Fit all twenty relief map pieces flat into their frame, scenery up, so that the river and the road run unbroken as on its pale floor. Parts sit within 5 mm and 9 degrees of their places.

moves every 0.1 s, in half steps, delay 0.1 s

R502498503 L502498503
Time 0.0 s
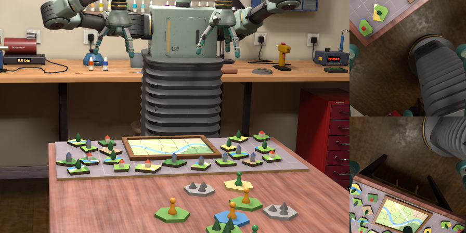C514 R450566777500600500599500515142t500418647i571541647m429541647e389535795 L543561767500600500401500485142t500582647i571459647m429459647e604511800

B502499500
B508495501
B517489502
B526484503
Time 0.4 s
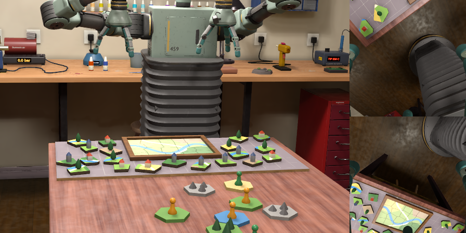C514 R449565775500600500599500516142t500418647i571541647m429541647e388536791 L542561765500600500401500484142t500582647i571459647m429459647e603511797

B534479504
R497500495 B541475505
B546472506
B550469506
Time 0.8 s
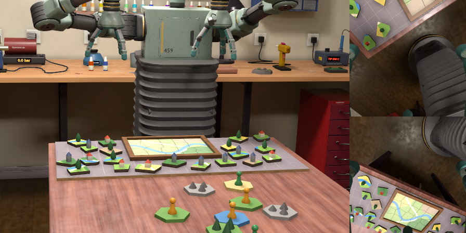C514 R442566752500600500599500517142t500418647i571541647m429541647e382536772 L535561743500600500401500483142t500582647i571459647m429459647e596511780

B553467506
B555466506
B555466506
B554467507
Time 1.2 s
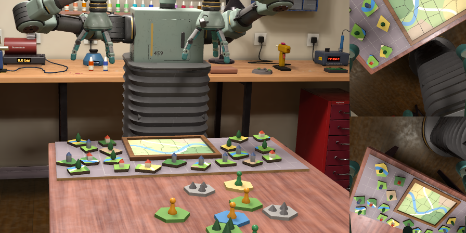C514 R434566729500600500598500519142t500418647i571541647m429541647e373535745 L527561722500600500402500481142t500582647i571459647m429459647e588511757

B551469506
B547471506
B541474505
B535479504
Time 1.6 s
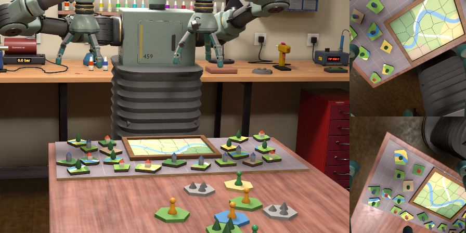C514 R428566706500600500598500520142t500418647i571541647m429541647e366535721 L521561700500600500402500480142t500582647i571459647m429459647e581511737

B528483503
B520488502
B511493502
hold
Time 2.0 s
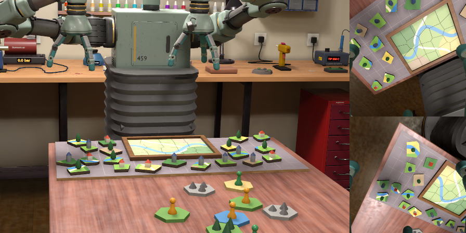C514 R425566695500600501598500521142t500418647i571541647m429541647e363535710 L518561691500600501402500479142t500582647i571459647m429459647e578511728

hold
hold
hold
hold
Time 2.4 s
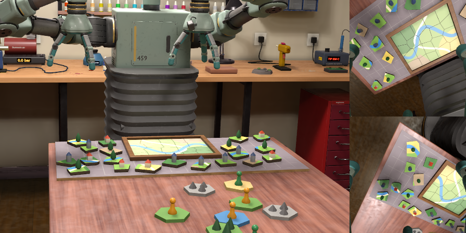C514 R425565696500600500598500521142t500418647i571541647m429541647e363535710 L518561692500600500402500479142t500582647i571459647m429459647e578511728

hold
hold
hold
hold
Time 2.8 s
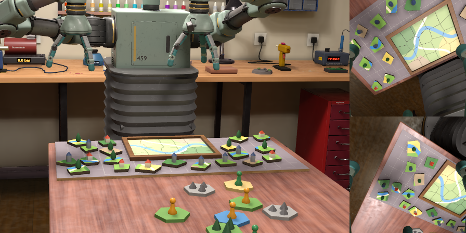C514 R425566696500600500598500521142t500418647i571541647m429541647e363535710 L518561691500600500402500479142t500582647i571459647m429459647e578511728

hold
hold
hold
R501506502e502510499 L502506503e499510498
R502522503e502526499 L502522503e499526498
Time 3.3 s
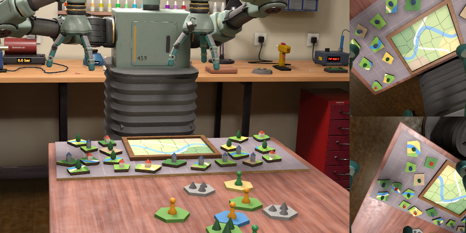C514 R425566696500600500598500521142t500418647i571541647m429541647e363536710 L518562691500600500402500479142t500582647i571459647m429459647e578511728

R502542503e502544499 L502542503e499546498
R502556503e502558499 L501556502e500558496
R501562502e501562497 L501562502e500562496
R501556502e501558497 L501558502e500558496
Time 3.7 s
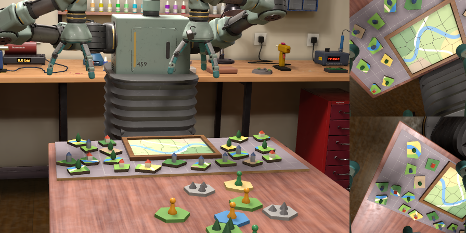C514 R425575696500600500598500521142t500418647i571541647m429541647e363544710 L518570691500600500402500479142t500582647i571459647m429459647e578519728

R502546503e502550499 L502548503e499552498
R502528503e503536498 L502530503e497540502
hold
hold
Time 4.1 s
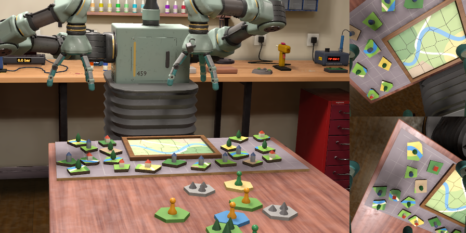C514 R425581696500600500598500521142t500418647i571541647m429541647e363551710 L518577691500600500402500479142t500582647i571459647m429459647e578527728

hold
hold
hold
hold
L508514495500494500500t500495500i495503500m505503500
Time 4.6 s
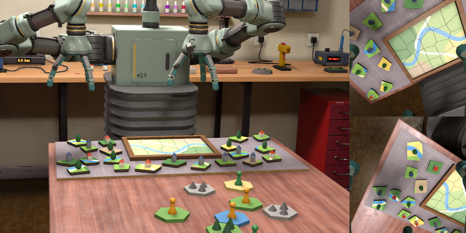C514 R425581696500600500598500521142t500418647i571541647m429541647e363551710 L518577691500600500402500479142t500582647i571459647m429459647e578527728

L518530484500486500500t500488500i489506500m511506500
L532556468500476500500t500488500i490506500m510506500
L544576456500468500500t500491500i491505500m509505500
L555598445500460500500t500494500i490506500m510506500
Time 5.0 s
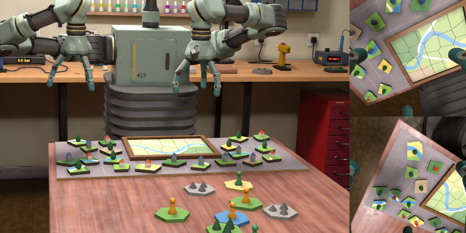C514 R425581696500600500598500521142t500418647i571541647m429541647e363551710 L523586685500600501406500465119t500568647i558466647m442466647e580532727

L562610438498454501500t500495500i490506500m510506500
L566618433498450501500t500495500i491505500m509505500
L566618433497450499500t500493500i490505500m510506500
L562610438499452498500t500492500i490506500m510506500
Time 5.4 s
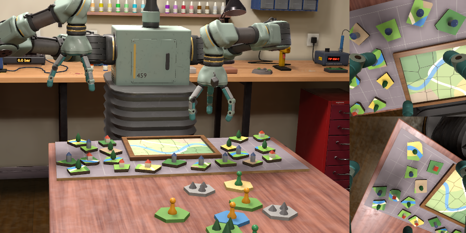C514 R425581696500600500598500521142t500418647i571541647m429541647e363551710 L534606674500600500420500440095t500560647i546473647m454473647e583545724

L555598445499458498500t500492500i490506500m510506500
L542574457498468501500t500492500i490506500m510506500
L529554470498478501500t500491500i490506500m510506500
L517528485497488499500t500491500i489506500m511506500
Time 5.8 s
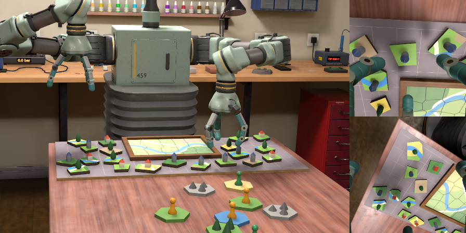C514 R425581696500600500598500521142t500418647i571541647m429541647e363551710 L540618667499600500431500427073t500551647i536479647m464479647e583555723

L508512495499494498500t500489500i489506500m511506500
Lt500488500i490506500m510506500
Lt500488500i495503500m505503500
Lt500487500i496502500m504502500
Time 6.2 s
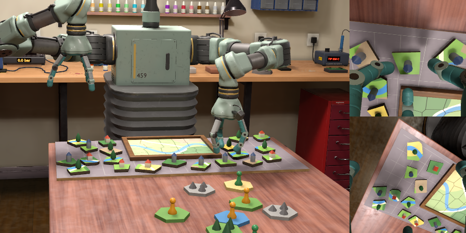C514 R425581696500600500598500521142t500418647i571541647m429541647e363551710 L541620666500600500433500426045t500535647i524486647m476486647e583556722

Lt500498499i497502499m503502499
Lt500496498i492505497m508505497
Lt500498499i499501499m502501499
L500494504t500493499i495503498m505503498
